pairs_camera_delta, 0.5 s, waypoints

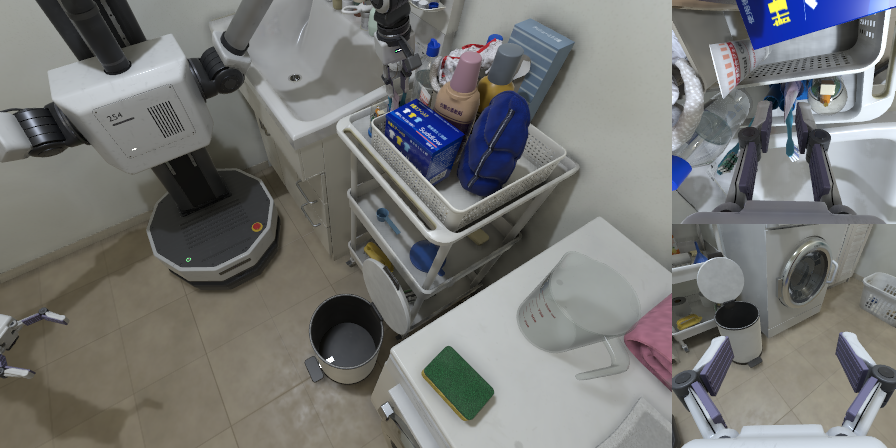R -579 248 683, 97 25 9, -14 78 -61, 96. L 144 -323 794, 21 48 85, -94 34 3, 23. Camera 1473, -4 -54 -84

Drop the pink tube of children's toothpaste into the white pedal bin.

R: position x=-1 y=+0 z=+0 rotation rx=+0.0 ry=+0.0 rz=+0.0 | L: position x=+5 y=+15 z=+23 rotation rx=-0.3 ry=+0.5 rz=+0.2 grip=-9
